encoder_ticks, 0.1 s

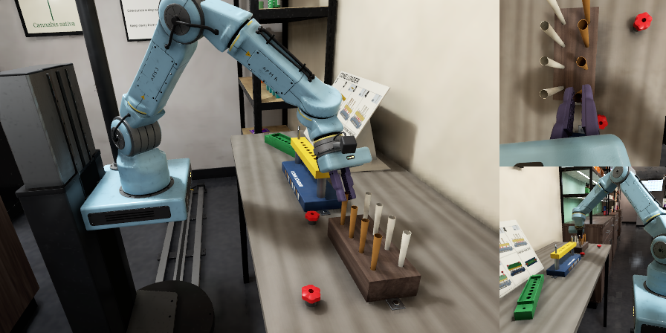R joints 47 38 23 98 -81 48 -95, 537 -384 119, 12 -55 -83, -98 -22 0, 11. Torso joints 509. Base. Camera 295 -897 428, 10 91 -40, 99 -12 -4
2585,2484,2313,3158,1130,2599,967,11,509,0,0,2048

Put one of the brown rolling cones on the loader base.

2596,2451,2330,3137,1178,2633,891,9,509,0,0,2048
